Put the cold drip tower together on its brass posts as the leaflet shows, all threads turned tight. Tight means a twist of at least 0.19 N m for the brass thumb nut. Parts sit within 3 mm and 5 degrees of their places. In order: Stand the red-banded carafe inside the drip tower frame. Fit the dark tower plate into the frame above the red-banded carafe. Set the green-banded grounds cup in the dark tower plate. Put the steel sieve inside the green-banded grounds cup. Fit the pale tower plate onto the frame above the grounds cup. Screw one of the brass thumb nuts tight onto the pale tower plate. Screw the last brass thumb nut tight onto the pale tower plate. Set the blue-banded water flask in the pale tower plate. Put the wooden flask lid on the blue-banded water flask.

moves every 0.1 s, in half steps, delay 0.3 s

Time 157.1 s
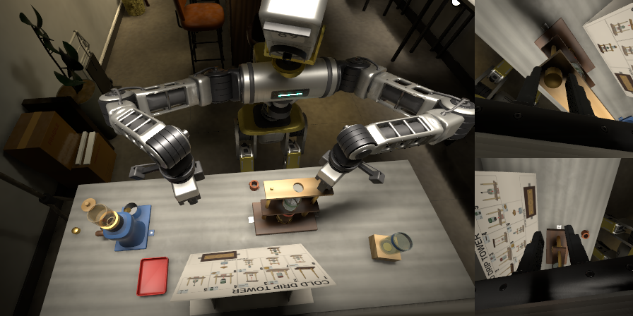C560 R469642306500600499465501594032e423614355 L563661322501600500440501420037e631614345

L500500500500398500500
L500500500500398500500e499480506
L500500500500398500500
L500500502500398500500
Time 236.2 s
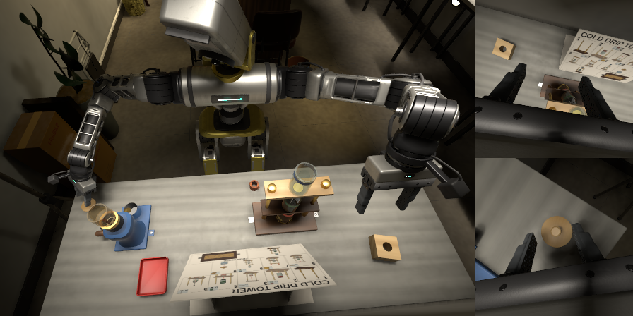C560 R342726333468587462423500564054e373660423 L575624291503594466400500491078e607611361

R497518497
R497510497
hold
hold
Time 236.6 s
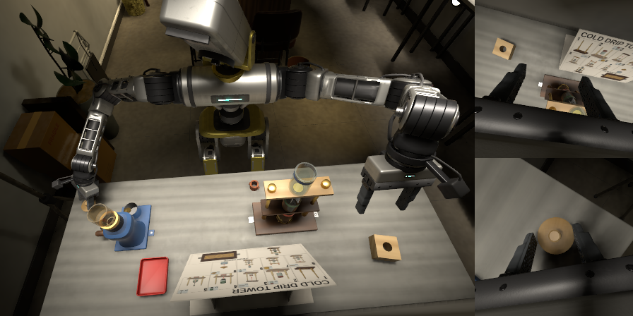C560 R341732332468587462424500565054e373662420 L575624291503594466400500491078e607611361

hold
R500500500500500500460
R500500502500500500460
R500500502500500500460
R500500500500500500483
hold
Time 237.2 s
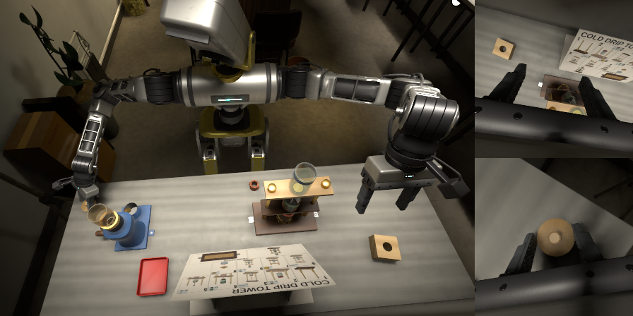C560 R341732332467587462424500565027e373662420 L575624291503594466400500491078e607611361

hold
R500490500
R502472500
R508446500500498500500e499484515
R521422501500496500500e503484522
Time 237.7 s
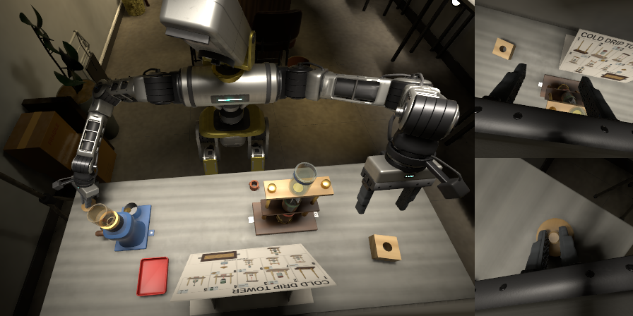C560 R341732332467587462424500565016e373661420 L575624291503594466400500491078e607611361

R535408502500492500500e504482526
R545404500500488500500e503482522
R552404496500482500500e502482518
R560406494500478500500e501484512
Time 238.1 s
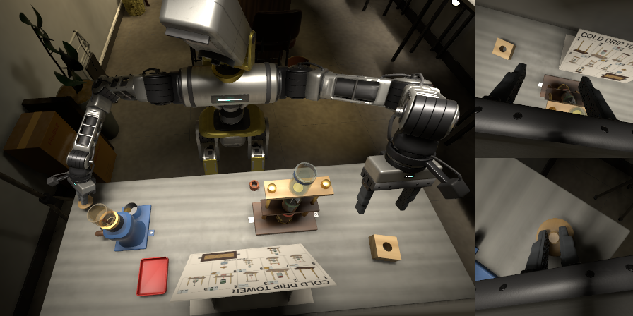C560 R344718332468587461423500563016e373657425 L575624291503594466400500491078e607611361

R564410494500474500500e499488504
R568412491500472500500e495490497
R572414490500472500500e491490486
R575416489500474500500e486490474
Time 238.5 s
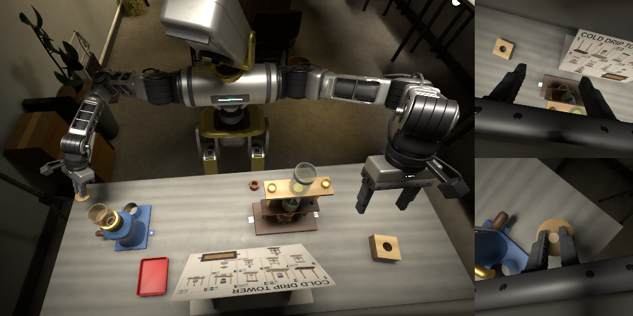C560 R358695331475586456413500549016e373654427 L575624291503594466400500491078e607611361

R577418486500474500500e480486468
R580422484500472498500e477482454
R582426483502472498500e473480447
R584428483500472500500e475472434
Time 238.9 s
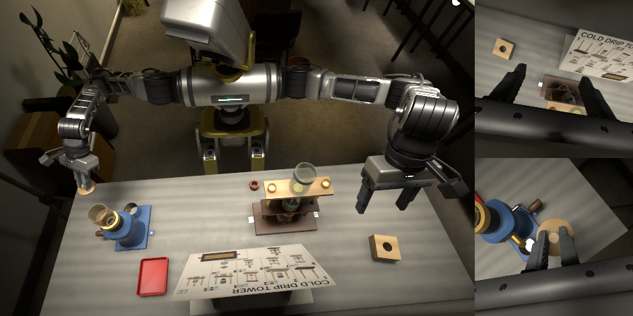C560 R374676329484586452405499531016e371652423 L575624291503594466400500491078e607611361

R588430480500472500500e473464428
R592434479500474498500e477456419
R593438477500474498500
R593442477500472500500
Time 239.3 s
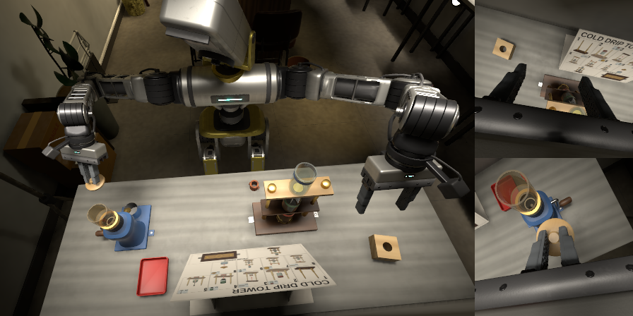C560 R390662326493586450401499512016e365646409 L575624291503594466400500491078e607611361

R597446476500472500500
R599450475500474498500
R601454475500474498500
R603458474500472498500
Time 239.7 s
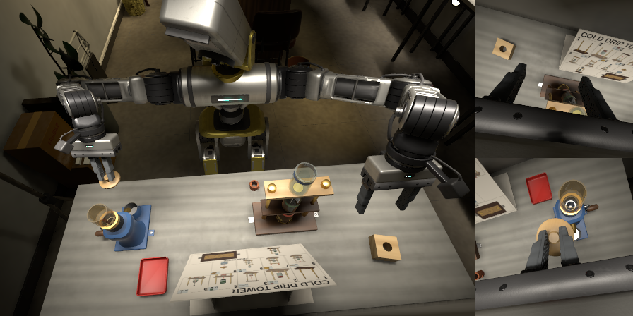C560 R410649321504587450400499492016e362632390 L575624291503594466400500491078e607611361

R605462476500472500500e531430421
R605468476500472500500
R608470477498472498500
R608474479498472498500
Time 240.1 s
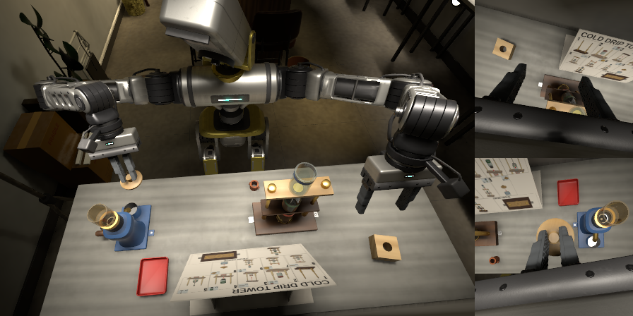C560 R433639316514587452404500472016e367617371 L575624291503594466400500491078e607611361

R609478481500474500500
R611480483500474500500e569454435
R611484485500472498500e571460443
R610486489500472498500e574468446
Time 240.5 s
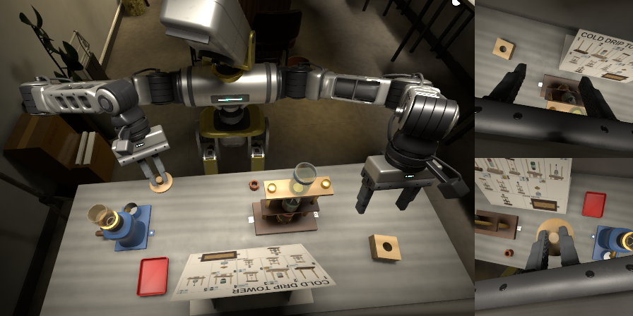C560 R456633311523587456412500453016e380605354 L575624291503594466400500491078e607610361

R611488493500472498500e581474449
R612488497498474498500
R613490501498474498500
R612490507500472500500
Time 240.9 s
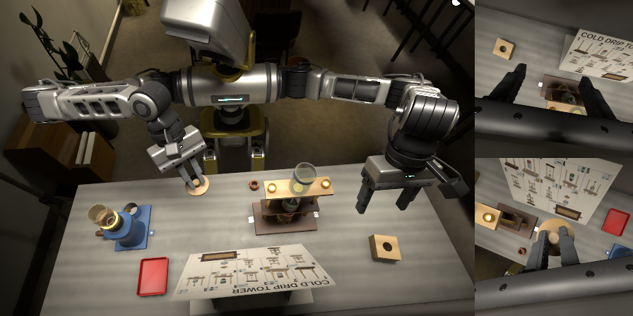C560 R481629308532587462424500436016e397598342 L575624291503594466400500491078e607611361

R611490511500472500500
R611490518500474498500e590488479
R610490524500476498500e591488487
R607488529498478498500e593490493
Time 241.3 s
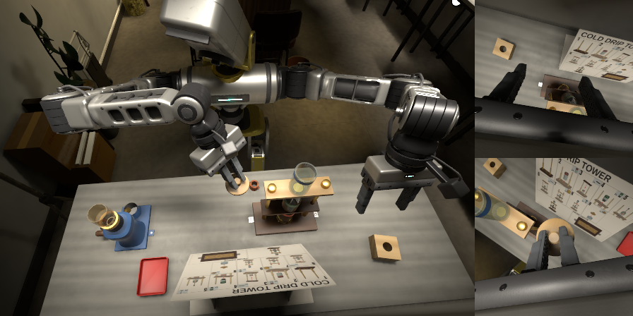C560 R506627309539587469438500421016e417595333 L575624291503594466400500491078e607611361

R602490532500482498500e592492499
R594494536500488500500
R577502534500492500500
R551510525
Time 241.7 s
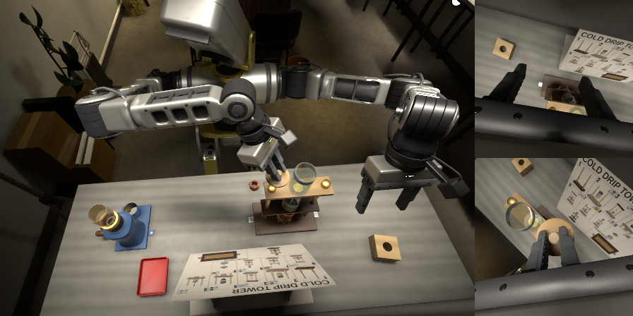C560 R530625314544586476453500412016e437593331 L575624291503594466400500491078e607611361

R525520513
R509528504
R500526500
hold
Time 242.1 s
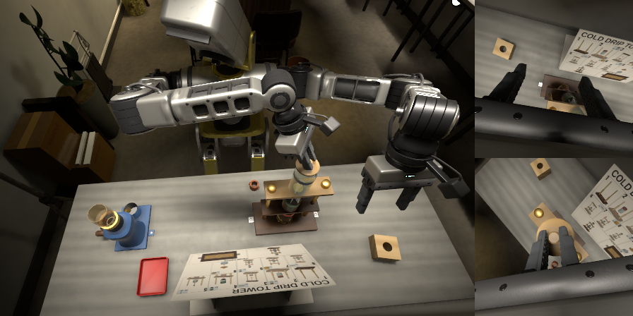C560 R544626320545587479458500409016e449593332 L575624291503594466400500491078e607611361

R500502500
R500500500
hold
R498502500
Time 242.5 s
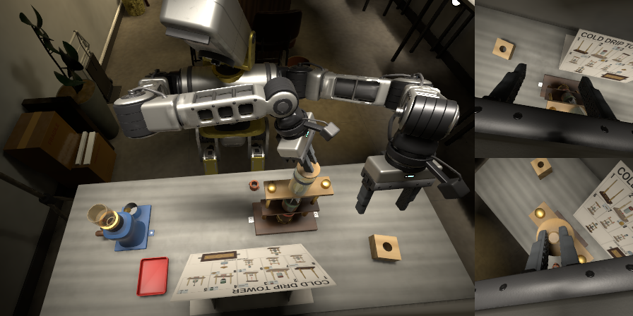C560 R545630320545587479458500409016e449594332 L575624291503594466400500491078e607611361

R498506498
R500508498
R500508500
R500508500
R500508500
